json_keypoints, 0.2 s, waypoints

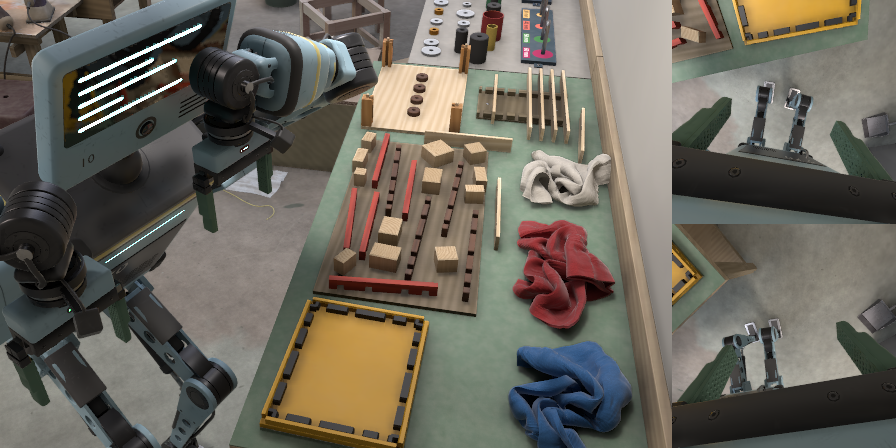R 414 -278 272, 0 0 -100, 0 -100 0, 110. L 362 54 286, 0 0 -100, 0 -100 0, 110. Base. Camera 999 -547 930, -47 63 -62, 80 60 -1
{"right": {"points": [413.9, -277.8, 392.4, 413.9, -212.7, 272.4, 413.9, -342.7, 272.3]}, "left": {"points": [361.9, 53.6, 406.1, 362.0, -11.5, 286.2, 361.9, 118.5, 286.1]}, "base": [0.0, 0.0, 0.000]}

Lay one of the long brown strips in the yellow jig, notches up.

{"right": {"points": [413.8, -277.7, 392.5, 413.7, -212.6, 272.5, 413.7, -342.6, 272.4]}, "left": {"points": [364.9, 64.6, 403.1, 367.4, 19.6, 283.2, 362.6, 109.4, 283.1]}}
